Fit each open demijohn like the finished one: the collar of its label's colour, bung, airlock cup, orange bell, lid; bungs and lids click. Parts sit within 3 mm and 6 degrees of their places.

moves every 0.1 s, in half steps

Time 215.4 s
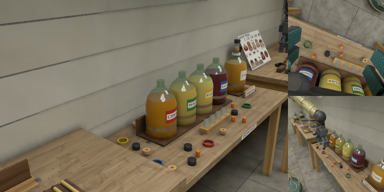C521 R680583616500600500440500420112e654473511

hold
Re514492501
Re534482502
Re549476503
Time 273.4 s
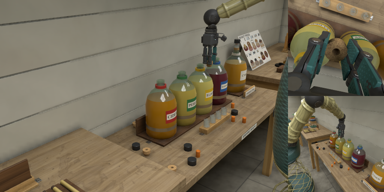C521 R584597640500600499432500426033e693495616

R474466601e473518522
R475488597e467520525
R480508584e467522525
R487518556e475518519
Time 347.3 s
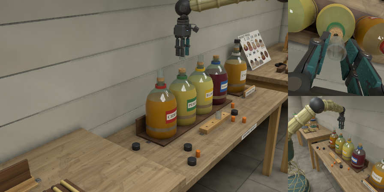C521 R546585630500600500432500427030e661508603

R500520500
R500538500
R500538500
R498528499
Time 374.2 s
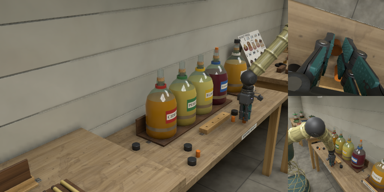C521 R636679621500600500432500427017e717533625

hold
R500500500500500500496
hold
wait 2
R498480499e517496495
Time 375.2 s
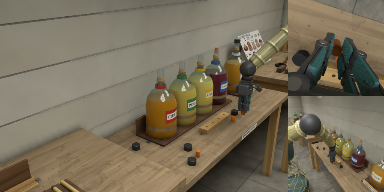C521 R633664623500600500432500427017e723528621

R471400521e523466477
R470400522e517466478
R466398524e512468479
R463400524e505468481
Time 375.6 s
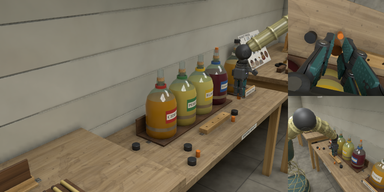C521 R626642628500600500432500427017e727521616

R463400527500500500500e499470482
R461402528e494470482
R459404529e487472485
R458404531e481474488
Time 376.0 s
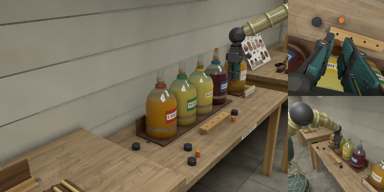C521 R618620635500600500432500427017e726515613

R455404531e476474489
R453408534e469476488
R452412536e463478489
R448414538e456478491
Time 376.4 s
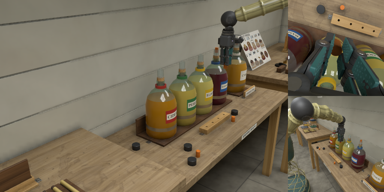C521 R608600642500600500432500427017e720509610

R446416539e451480495
R440420544e442484496
R436426546e434490497
R432438551e424496499
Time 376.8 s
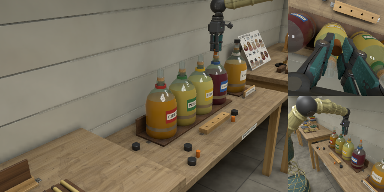C521 R594583652500600499432500427017e707506609

R428450553e418502501
R428470553e417512506
R436490546
R456508534
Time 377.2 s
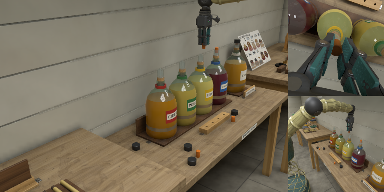C521 R580578663501600499432500427017e689508610

R475514519
R491510508
hold
hold
hold
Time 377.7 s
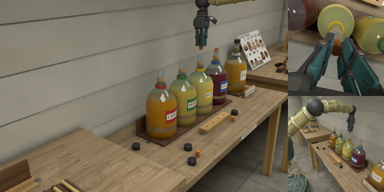C521 R578579665500600500432500427017e685510611

R500518500
R500534500
R500534500
R501524498
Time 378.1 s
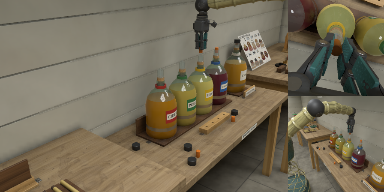C521 R578585665500600500432500427017e685511612

R501524498
R501528498e504514511
R498530499
R500528500
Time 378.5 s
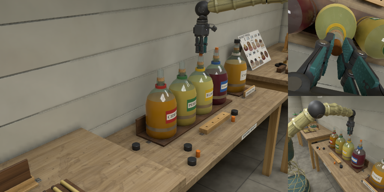C521 R578591665500600500432500427017e685513613

R500516500
hold
hold
R500500500500500500514
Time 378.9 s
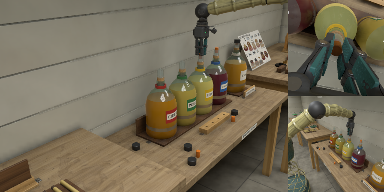C521 R578593665500600500432500427017e685514614

hold
hold
hold
hold
hold
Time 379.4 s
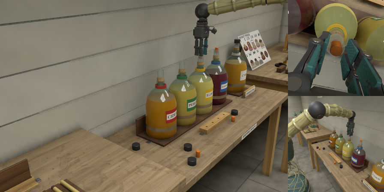C521 R578593665500600500432500427031e685514614

R501482496
R506466492
R523462477
R541472461
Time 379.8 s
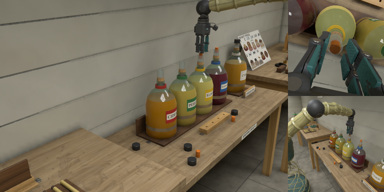C521 R580588663500600500432500427031e688511612

R558498449e573482491
R566528442500498500507e581492497
R563556443e571500500
R556570448e559504503
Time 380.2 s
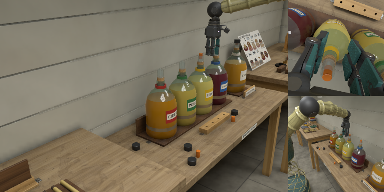C521 R594593651500600501432500426038e704508611

R549580454e547512509
R545584459e535516510
R541588461e530520511
R537588466e523522513
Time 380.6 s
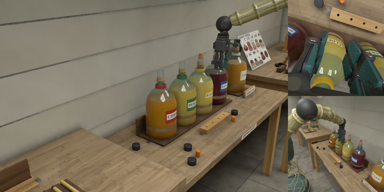C521 R604611642500600501432500426038e713511612

R534590466e516522512
R535594469e509522515
R533596470e505524517
R529596472e499526517
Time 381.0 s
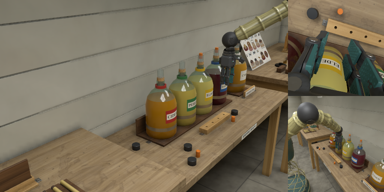C521 R611629636500600500432500426038e715516616

R527598473e494528518
R525596474e488528519
R526598477e482530519
R524596479e480532520
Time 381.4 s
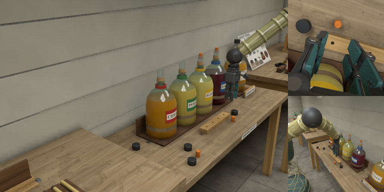C521 R617650630500600500432500426038e712522620

R520586480e478530518
R515572484e478526516
R510552490
R505532494
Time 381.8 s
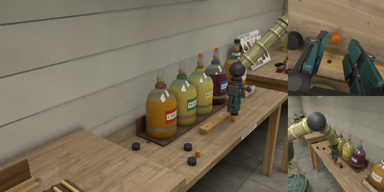C521 R621669626500600500432500426038e707528623

R502514497
hold
hold
hold
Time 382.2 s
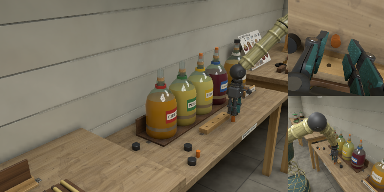C521 R621671626500600500432500426038e707528623

R500518500
R501536498
R500540500e483522512
R500530500e490520510
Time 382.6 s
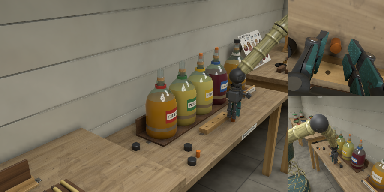C521 R621678626500600500432500426038e704531625

R500516500
R500504500
hold
R500500497500502500476
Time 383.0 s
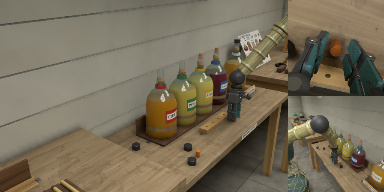C521 R622679626500600500432500427038e703533626

hold
hold
hold
hold
R500498500500500500495
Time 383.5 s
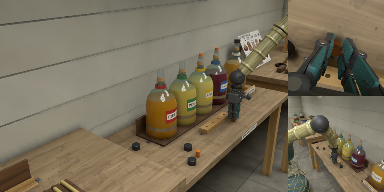C521 R621680626500600500432500427018e703533626

hold
hold
R500500500
hold
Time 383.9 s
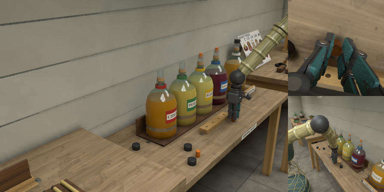C521 R622679626500600500432500427018e703533626

hold
R498480499
R496460499
R486434499e520470485
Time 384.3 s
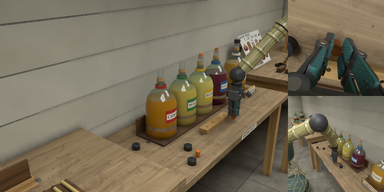C521 R621674626500600500432500427018e704530624

R476418499e521466483
R466404501e516462480
R463398502e513460477
R459398501e507462478
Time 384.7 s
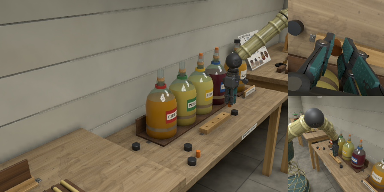C521 R614653627500600500432500427018e708522620

R456396501e502464478
R453400501e496466479
R450402502e490468480
R449402501e486468479
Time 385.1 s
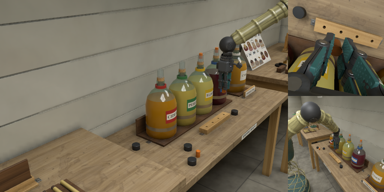C521 R604631627500600500432500427018e708514615

R448402502e480470480
R445402502e475470480
R442404503e469472481
R438408502e462474480
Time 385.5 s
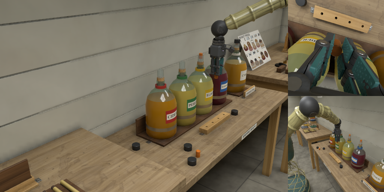C521 R591610628500600500432500427018e703508611

R435410502e458476480
R432414503e452478480
R429416503e446482481
R424420504e438484482
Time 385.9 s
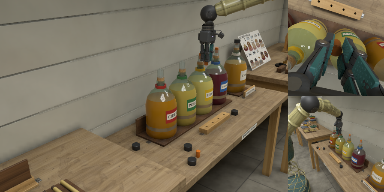C521 R576591628500600500432500427018e692503606

R418426501e429488480
R411438504e419496480
R405452504e412504482
R408472504
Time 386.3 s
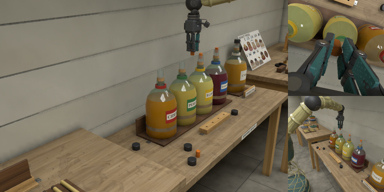C521 R557578629500600500432500427018e675502602

R421492504
R445508502
R468514503
R486510502
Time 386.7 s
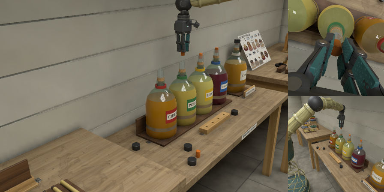C521 R546579630500600500432500427018e662505600

hold
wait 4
R500500500
hold
hold
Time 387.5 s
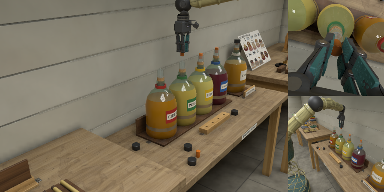C521 R546580630500600500432500427018e661505600

R500518500
R500534500
R500536500
R500526500e501512511
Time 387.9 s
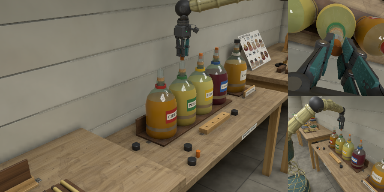C521 R546586630500600500432500427018e661506601

R501524498
R500528500
R500530500500498500500
R498528499
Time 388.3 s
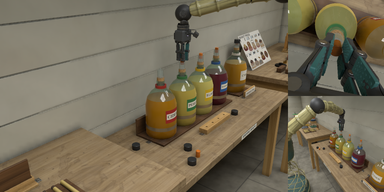C521 R546592630500600500432500427018e661509603

R500516500
hold
hold
R500500500
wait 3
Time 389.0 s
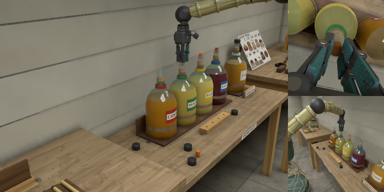C521 R546593630500600500432500427018e660509603

R498500499500500500513
hold
hold
hold
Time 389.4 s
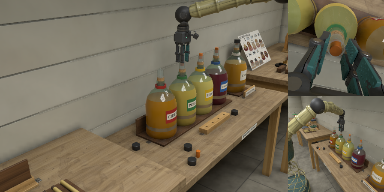C521 R546593630500600500432500427031e660509603

hold
hold
R501484496
R501470488
R502464461
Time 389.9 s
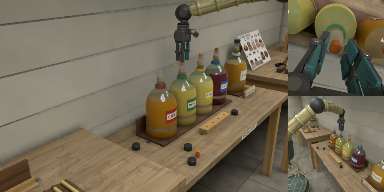C521 R546590629500600500432500427031e661508602

R506470431
R507486407e516466477
R507506394500500500507e510472477
R507528394e503476477
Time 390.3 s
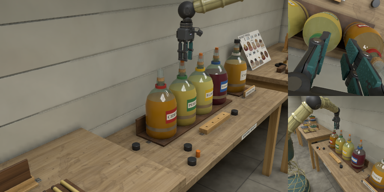C521 R547587611500600501432500427031e664500597

R507544394e496480479
R508554399e488486483
R507562407e481492482
R505572412e472496483
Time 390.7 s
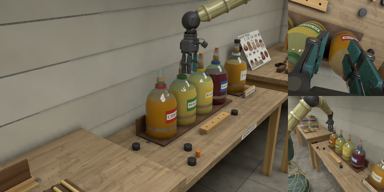C521 R549599589500600501432501427038e661497592

R505576415e467500484
R504580420e462504483
R506582424e457508484
R506586428e452512483
